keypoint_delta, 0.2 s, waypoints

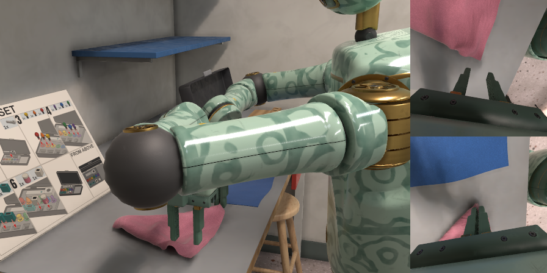R 32 433 968, 0 100 1, 95 1 -32, 3. L -40 405 754, 0 100 0, 93 0 -36, 36. Base. Camera 469, 0 27 96, 100 1 0

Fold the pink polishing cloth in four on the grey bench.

R499501502496500500505500497 L500519528498499495501499502 B500500500
